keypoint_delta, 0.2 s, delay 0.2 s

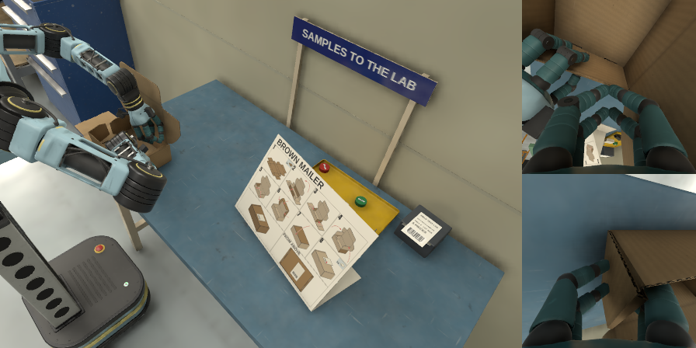R -356 916 849, 5 90 44, -80 -23 55, 2, tips 18 -5 128, 19 14 130, -19 13 130, -19 -6 126. L -316 828 908, 35 93 -12, 28 2 96, 0, tips 19 6 131, 19 -7 131, -19 -6 131, -19 6 131. Base. Camera 956, 4 73 68, 100 -6 0

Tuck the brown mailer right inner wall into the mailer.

R500500499497499504504501499t500520488i500466477m500465475r500523486 L513507492507497500502498493t500496499i500505498m500504498r500496498
